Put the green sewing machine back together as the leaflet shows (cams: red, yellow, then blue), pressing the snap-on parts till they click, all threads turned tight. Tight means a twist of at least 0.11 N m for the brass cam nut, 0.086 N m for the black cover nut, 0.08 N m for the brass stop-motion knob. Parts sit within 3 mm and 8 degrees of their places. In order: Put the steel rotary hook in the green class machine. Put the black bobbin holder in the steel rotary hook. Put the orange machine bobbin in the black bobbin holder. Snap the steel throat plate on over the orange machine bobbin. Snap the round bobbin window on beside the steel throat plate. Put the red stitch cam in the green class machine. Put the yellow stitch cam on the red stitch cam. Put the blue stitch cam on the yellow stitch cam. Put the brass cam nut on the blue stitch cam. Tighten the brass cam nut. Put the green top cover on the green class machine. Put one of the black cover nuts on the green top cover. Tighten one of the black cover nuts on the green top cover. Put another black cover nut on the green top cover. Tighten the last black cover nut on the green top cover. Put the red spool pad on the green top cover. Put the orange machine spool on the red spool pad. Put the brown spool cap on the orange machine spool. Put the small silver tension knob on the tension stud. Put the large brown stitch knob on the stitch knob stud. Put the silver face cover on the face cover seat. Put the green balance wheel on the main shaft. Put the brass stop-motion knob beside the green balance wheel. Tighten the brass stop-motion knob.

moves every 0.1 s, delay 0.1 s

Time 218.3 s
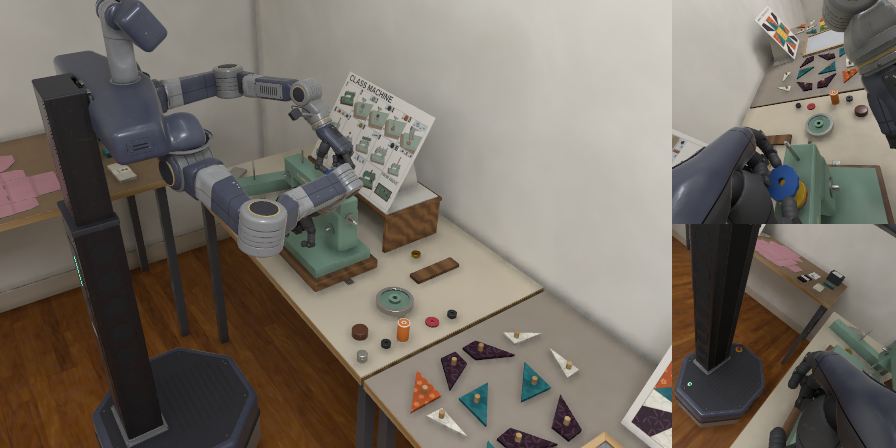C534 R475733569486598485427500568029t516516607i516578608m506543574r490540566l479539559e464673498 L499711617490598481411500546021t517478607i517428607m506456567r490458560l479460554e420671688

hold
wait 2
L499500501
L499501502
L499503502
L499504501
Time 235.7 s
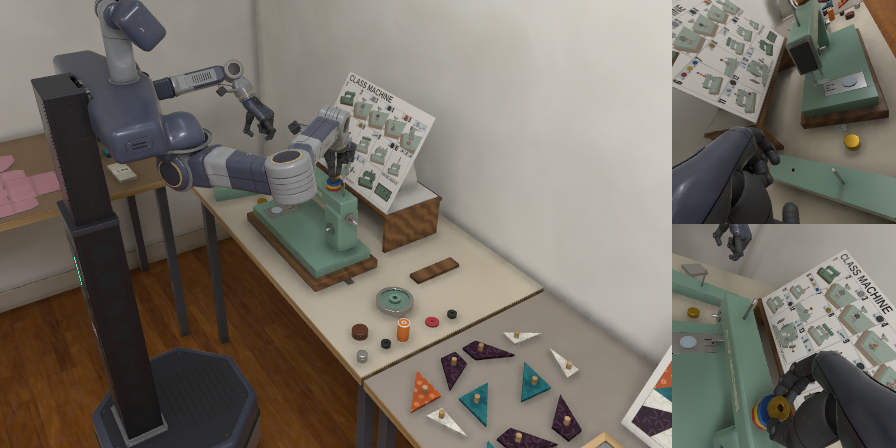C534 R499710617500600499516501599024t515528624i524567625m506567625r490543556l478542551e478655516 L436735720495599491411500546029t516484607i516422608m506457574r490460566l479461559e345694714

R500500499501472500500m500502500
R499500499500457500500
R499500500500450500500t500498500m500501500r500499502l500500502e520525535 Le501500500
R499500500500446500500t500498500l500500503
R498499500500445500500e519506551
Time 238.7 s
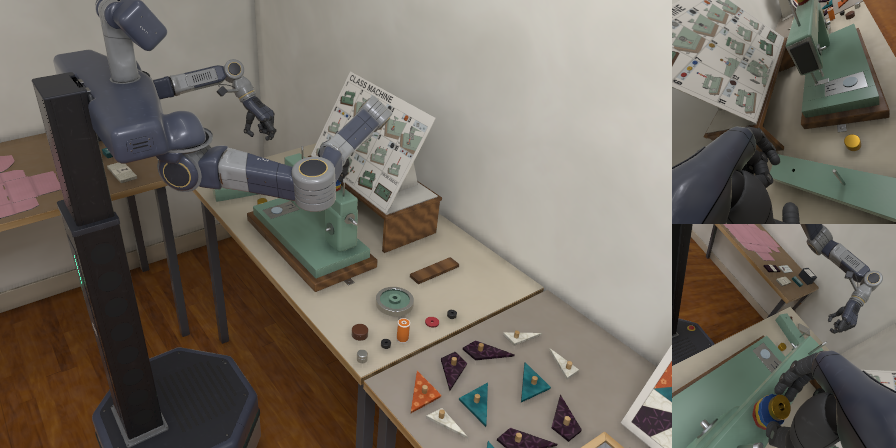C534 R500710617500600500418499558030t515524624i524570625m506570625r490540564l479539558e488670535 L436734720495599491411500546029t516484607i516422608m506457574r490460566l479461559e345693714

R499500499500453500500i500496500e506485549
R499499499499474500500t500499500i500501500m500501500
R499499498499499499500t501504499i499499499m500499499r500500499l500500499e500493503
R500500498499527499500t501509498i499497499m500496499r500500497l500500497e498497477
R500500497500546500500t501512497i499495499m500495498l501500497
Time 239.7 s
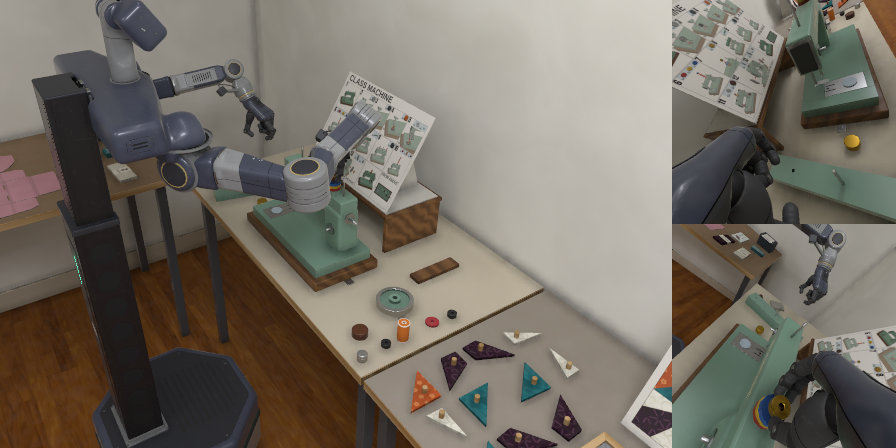C534 R499710617499600499460501592021t515530624i523567625m506566625r490540561l479540555e485665526 L436734720495599491411500546029t516484607i516422608m506457574r490460566l479461559e345692714

R500499499500544500500t501510497m500495498
R500499500501532500500t501505499i500497499m500498499r500500499e490479491
R500499500501515499500t499500500i500500499m500501500r500500502l500500501
Rt500499500i500502500m500502500r500500502e500502499 L500499499
Rt500498499i500504500m500503500
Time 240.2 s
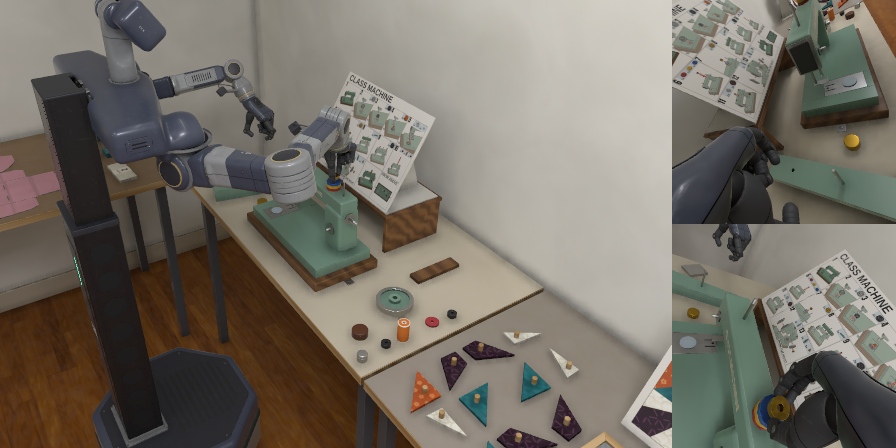C534 R499710617500600500516500599023t515529624i524567625m506566625r491540560l479540554e478654516 L436735720495599491411500546029t516484607i516422608m506457574r490460566l479461559e345693714

R500500499500487500500t500498499m500503500
R499500499500468500500t500498500
R499500499500456500500t500497500i500500501r500500502l500500502e517532523
R499500499500450500500m500501500l501499502
R499500500500447500500t500498500l501499503e520514544 Le501500500
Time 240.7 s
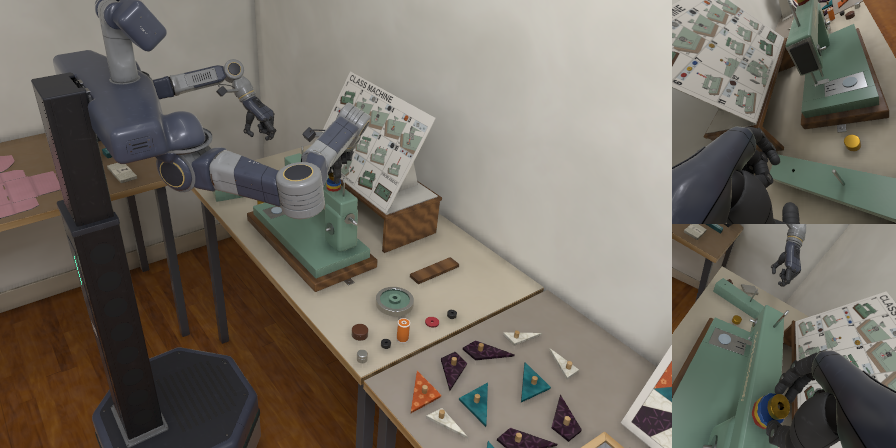C534 R500710617500600500467500594029t515525624i524570625m506569625r491540562l479540556e482665520 L436734720495599491411500546029t516484607i516422608m506457574r490460566l479461559e345692714

R499500500500446500500r500500502l500500502
R498499500500445500500t500503501i500494500m501496501r499500503l500500503e515499555 Le500500500
R498499500500445500500
R499498499500452500500t500504500m500496500e506487550
R499499499499474500500t500501499i500497499m500499499
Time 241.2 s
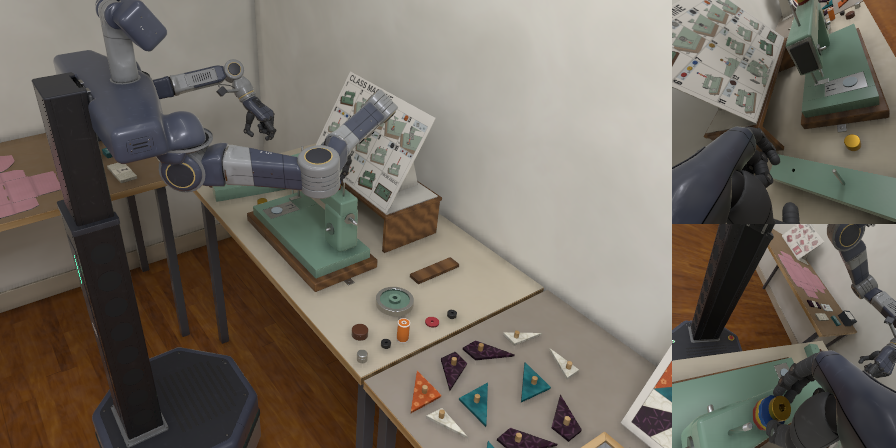C534 R499710617499600501401498513024t515527625i524566626m506566626r490540566l479539560e491667551 L436735720495599491411500546029t516484607i516422608m506457574r490460566l479461559e345692714

R500499499499500499500t500505498i500495498m500498498r500500499l500500499e499490502
R500500498499527499500t501508498i499495498m500497498r500500497l501500497e498495477
R500500497499546500500t501507499m500497499
R500499498500553500500t501507499i499495499r500500497
R500499498500555500500t502508498i499494498m500496499r500500497l501500497
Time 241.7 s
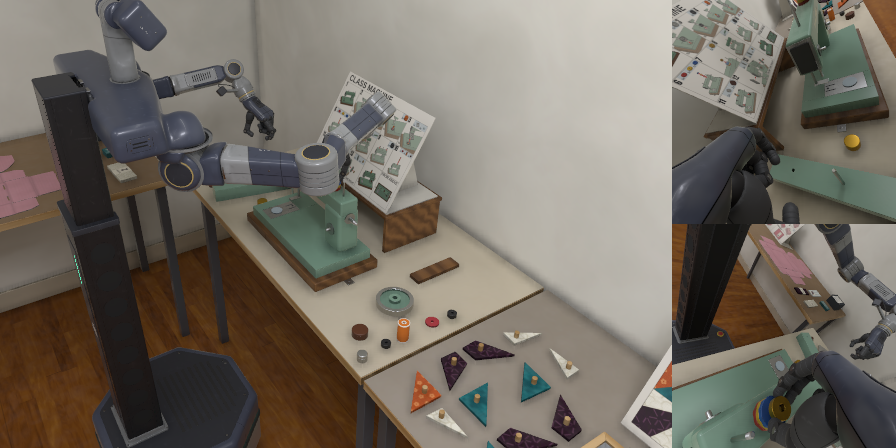C534 R499710617499600499414500552021t515529624i524565625m506565624r490540563l479539557e490665543 L436734720495599491411500546029t516484607i516422608m506457574r490460566l479461559e345692714

R500499499500555500500t502509497i499493498e482493451
R500499499501554499500t502510497i499492498m500494498r500500497
R500499499501549499500r500501497l500500498e481474469
R500499499501544500500l500500498e484473479
R500499499501532500500r500501498l500501498e490485488
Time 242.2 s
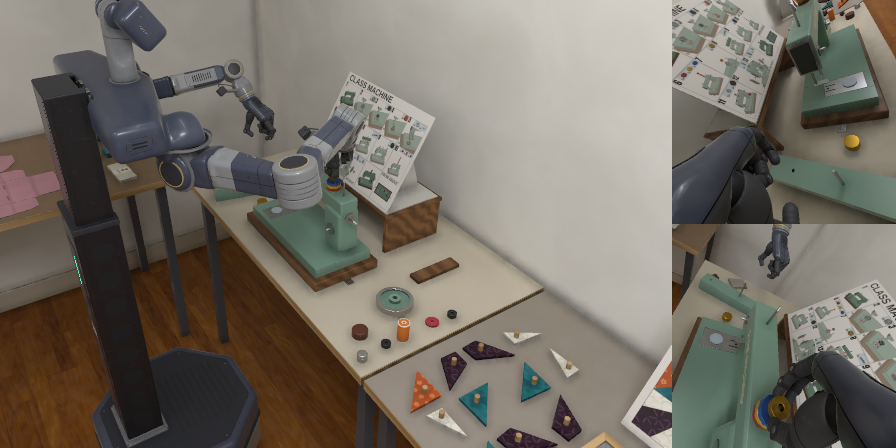C534 R499710617499600499495501600020t515529623i524565625m507565624r490540559l479539554e481659519 L436734720495599491411500546029t516484607i516422608m506457574r490460566l479461559e345692714

R500499499501514500500r500501498
Rt501508498i498493498m499496499l500501499
Rt501506499i498494498m500497499r500501499l500501499
hold
R499499499500501499500t500503499i500497499m500499499
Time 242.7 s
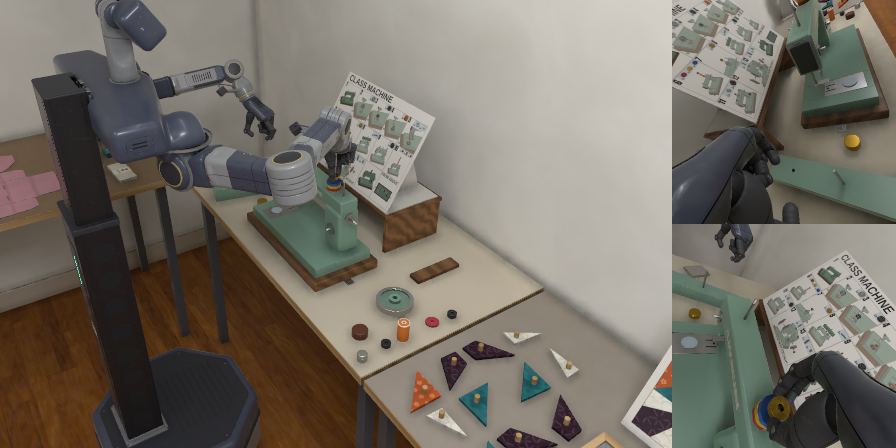C534 R499710617499600500515500599021t516529624i524565625m506564624r490541557l478541552e478655516 L436735720495599491411500546029t516484607i516422608m506457574r490460566l479461559e345692715

Rt500501500i501500500m500501500l500499501
R500499498t500499500i501502500m500502500
Rt500498500i500503500m500503500r500499500
R500499499500487500500t500497500i500503500m500503500e507521505
R499499499500468500500t500498500m500502500
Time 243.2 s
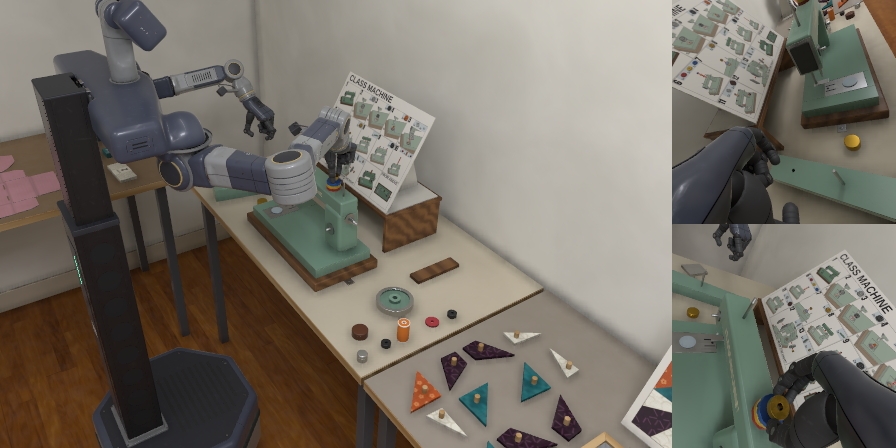C534 R500710617500600500513500599026t516527624i525568625m506567624r490541557l478540552e478655516 L436734720495599491411500546029t516484607i516422608m506457574r490460566l479461559e345692715

R499500500500455500500i500502500r500500501
R500500500500449500500t500499500i499502500m500501500r500499502l500500503e520524536
R499500500500446500500r500501504l501500503e520511545
R498500500500445500500m500501501r500500504
R498500500500445500500t499503501i500494500m500497501r500500507l501500505e515498555
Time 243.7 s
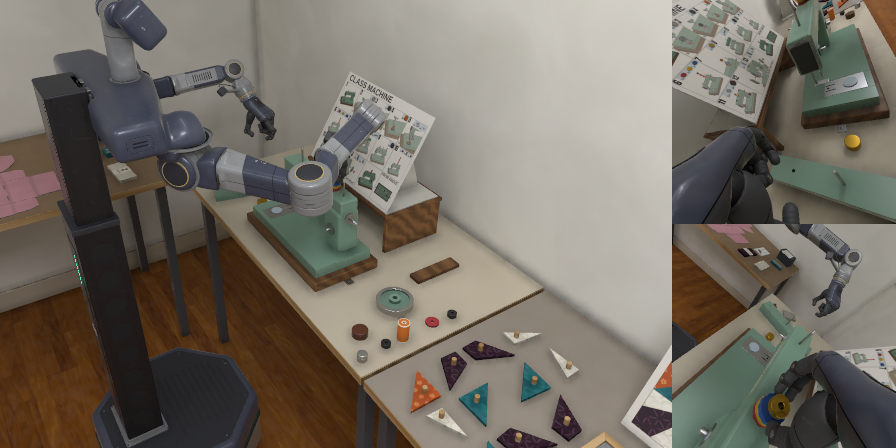C534 R500710617500600500431500572030t516525624i524570626m506569624r491541560l478540555e486669530 L436735720495599491411500546029t516484607i516422608m506457574r490460566l479461559e345692714

R499499500500445500500i500495500m500496501
R499499499499454500500t499504500i500495500m500495500e505486548
R499499499499476500500t500502499i499499499m500499499l500500501
R499499499499502499500t501506498i499497499m500498498r500500498l500500499e499490500
R500499498500529499500t501510497i499495498m500496498r500500497l500500497e497496472
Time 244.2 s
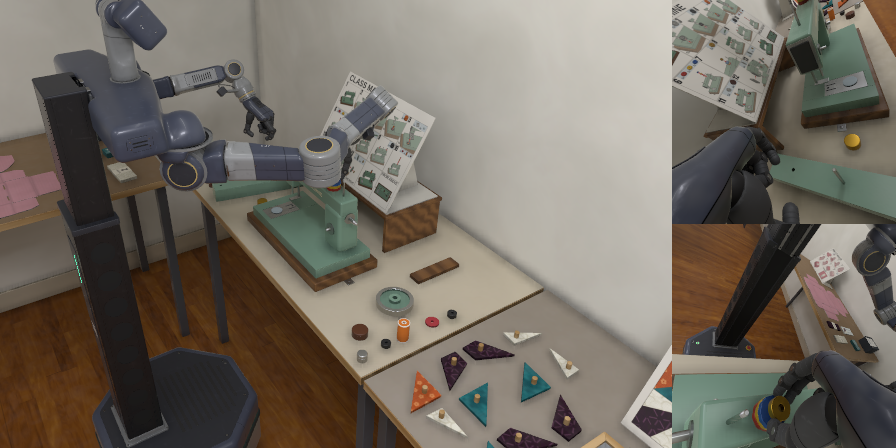C534 R499710618499600500400498508023t515528624i524566625m506566625r490540566l479539559e491666553 L436735721495599491411500546029t516484607i516422608m506457574r490460566l479461559e345692714

R500499497500547499500t500506498i500498499m500498499
R499499497500554500500i500497499r500500497l501500497
R499499498500555500500t501506499i499496499m500497499r500500497
R500499499500555500500t502508498i499495499m500495498l501501498e482494452
R500499499501554500500t503509498r499500497l500500498
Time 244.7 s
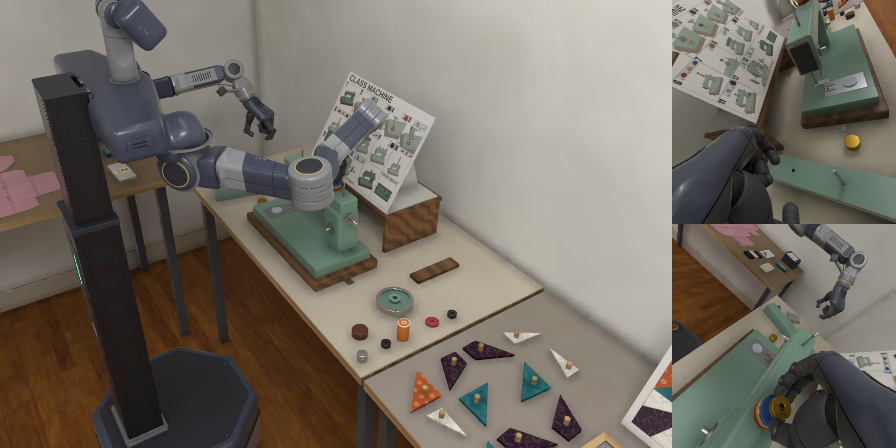C534 R499710617500600499453501588021t514530623i524566625m506566624r491540561l479540555e485665526 L436734720495599491411500546029t516484607i516422608m506457574r490460566l479461559e345692714

R500499499501549500500i499494499m499494498l500500498e481474469
R500499499501543500500t501508498m499495499l500500498
R500499500501530500500t500504499i500497499m500498499r500501500l500501500e491481492
R500499500500514499500t499500500i500501500m501501500r501500501l501500501e498498497
Rt499498500i500502500m501503500
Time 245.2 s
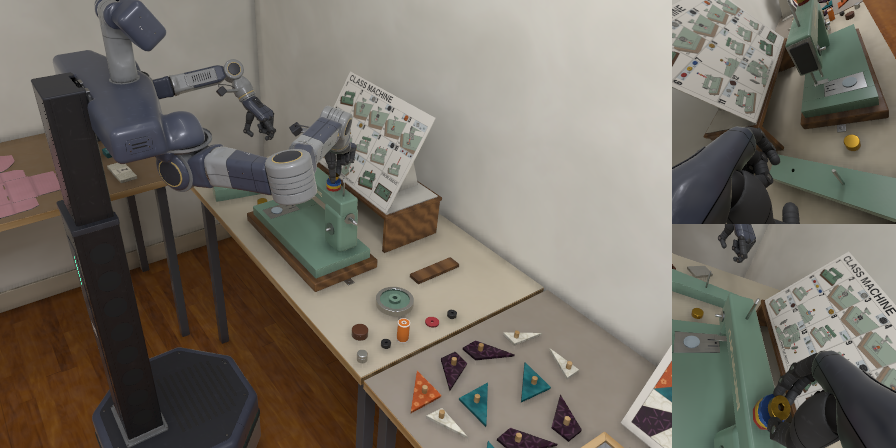C534 R499710617499600500516501599022t515529624i524566625m506566624r490540559l479540553e478655516 L436734720495599491411500546029t516484607i516422608m506457574r490460566l479461559e345692715

R500499499500499500500t500498500i500503500m500503500r500500501
R499499499501485500500
R499499499501467500500t500499500
R499500499500456500500t500498500r500500502l500500502e517529525
R499500500500450500500t500497500i500501500m500501500r500500503l500500503
